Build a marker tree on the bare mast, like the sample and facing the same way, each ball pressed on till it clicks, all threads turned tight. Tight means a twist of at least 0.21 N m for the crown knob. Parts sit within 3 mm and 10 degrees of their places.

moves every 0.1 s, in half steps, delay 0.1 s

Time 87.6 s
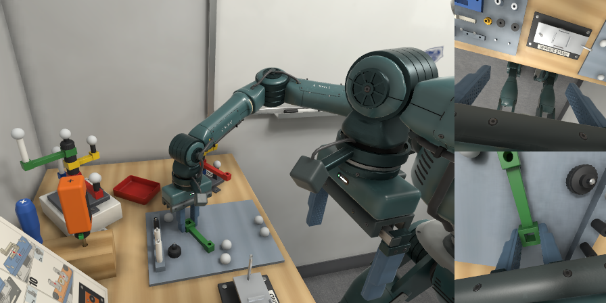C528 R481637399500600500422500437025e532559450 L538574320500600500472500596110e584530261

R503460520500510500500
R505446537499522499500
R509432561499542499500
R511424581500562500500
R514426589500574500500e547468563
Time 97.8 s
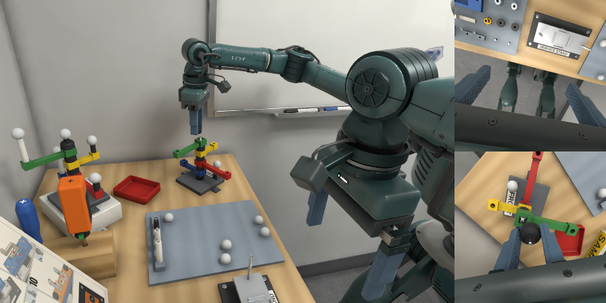C528 R482596453501600500478500402029e553551477 L538574320500600500472500596110e584530261

hold
R500500500
R500500500
hold
hold
R507506499501500501500
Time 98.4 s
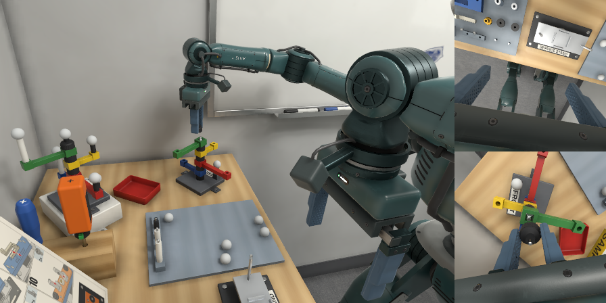C528 R482596455501600499477499403029e553551477 L538574320500600500472500596110e584530261

R514510495503500503500
R513514496
R510516499
R506516500501500499500
R500512500
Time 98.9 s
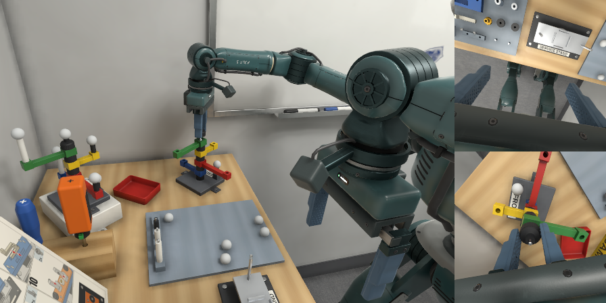C528 R485599454500600501477501403029e555553480 L538574320500600500472500596110e584530261

R499510499
R500508500
hold
R500502500
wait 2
R500502500500546500500
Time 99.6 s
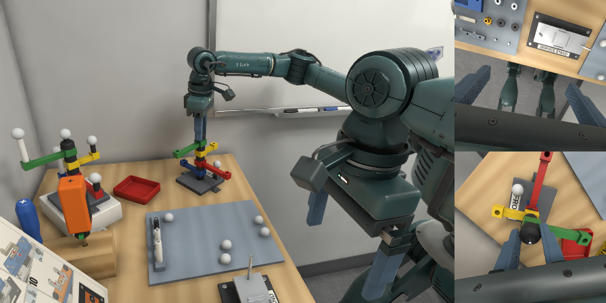C528 R485601454500600501477501403029e555553480 L538574320500600500472500596110e584530261

R500502500500592500500
R500502500500610500500e499494499
R500502500500612500500
R500502500500610500500
R500502500501610501500
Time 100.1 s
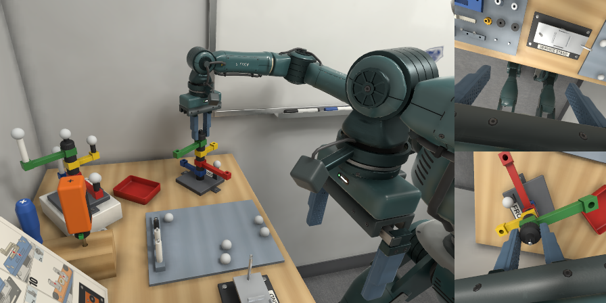C528 R485601454500600501412501453029e555553479 L538574320500600500472500596110e584530261

R500502500501612501500
R500502500500612500500e504496501
R500502500499612501500
R500502500500612500500
R500502500500612500500
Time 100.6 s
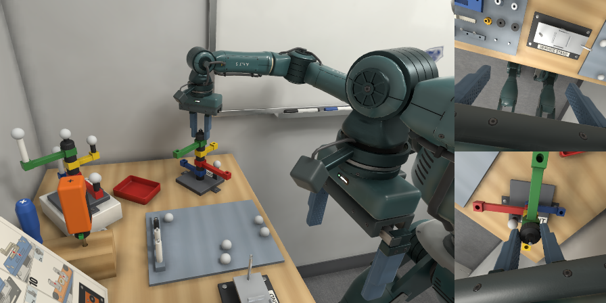C528 R485601454500600501410500544029e555552479 L538574320500600500472500596110e584530261

R500502500500612500500
R500502500500610500500e503492500
R500502500500612500500
R500502500500612500500
R500502500500612500500
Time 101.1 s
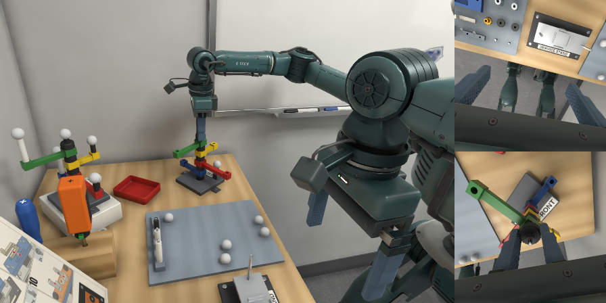C528 R485601454500600500493500600029e555552479 L538574320500600500472500596110e584530261

R500502500500610500500
R500502500500612500500
R500502500500610500500
R500502500500612500500e500496500
R500502500500614500500
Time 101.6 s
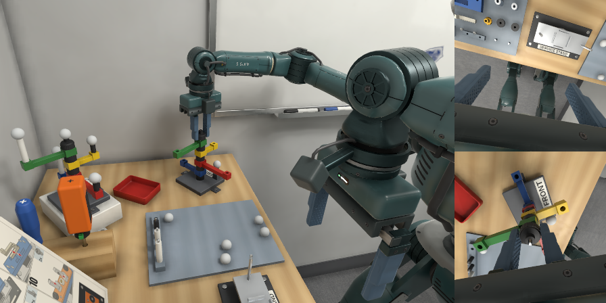C528 R485601454500600500588500547029e555552480 L538574320500600500472500596110e584530261

R500502500500612500500
R500502500500610500500
R500502500500612500500
R500502500500612500500e499494499
R500502500500604500500
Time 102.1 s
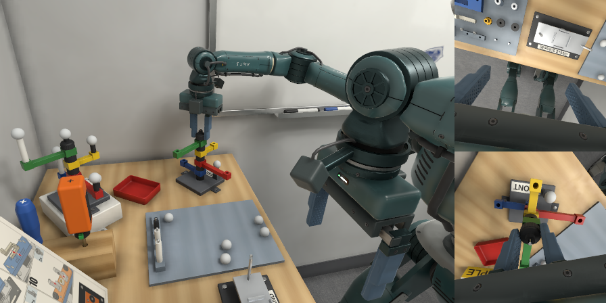C528 R485601454500600500585501447029e555552480 L538574320500600500472500596110e584530261

R500502500500564500500
R500502500500524500500
hold
hold
R500502500500484500510
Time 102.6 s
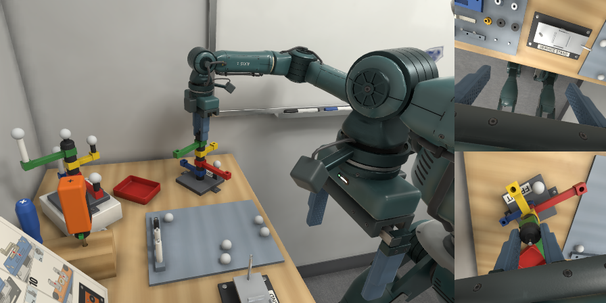C528 R485601454499600501558501418029e555551480 L538574320500600500472500596110e584530261

R500502500500464500508
R500500500500430500500
R500498500500398500500
R500498500500384500500e499494499
R500500500500382500500
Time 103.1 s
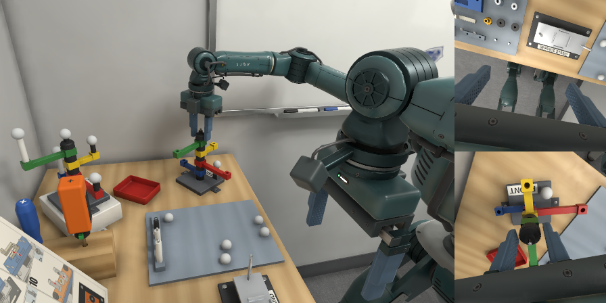C528 R485601454500600500590500456037e555552480 L538574320500600500472500596110e584530261

R499500499500380500500
R500502500500382500500
R500498500500384500500
R500498500500382500500
R500500500500382500500e499496499
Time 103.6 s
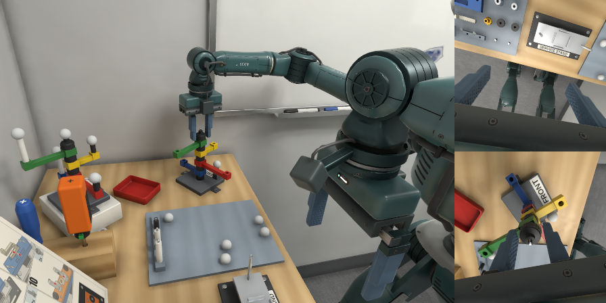C528 R485601454500600500580500560037e555552480 L538574320500600500472500596110e584530261

R500500500500384500500
R500500500500382500500
R500502500500384500500
R500500500500382500500
R500500500500382500500
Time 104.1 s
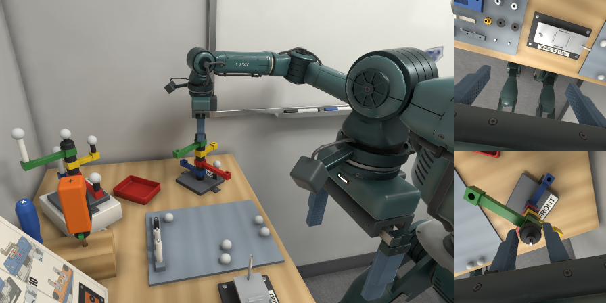C528 R485601454500600501472499596037e555553479 L538574320500600500472500596110e584530261

R500500500500380500500e500498500
R499500501500382500500
R500498500500382500500
R501500501500382500500
R500500500499384499500e499496499
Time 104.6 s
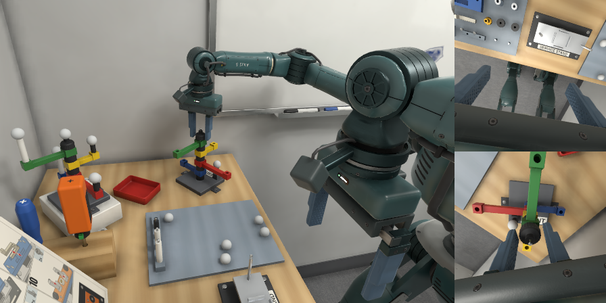C528 R485601454500600501401500517037e555553480 L538574320500600500472500596110e584530261

R500500500500382500500
R499500499500382500500
R500502500501382499500
R500500500501382499500
R500500500500382500500e500496500
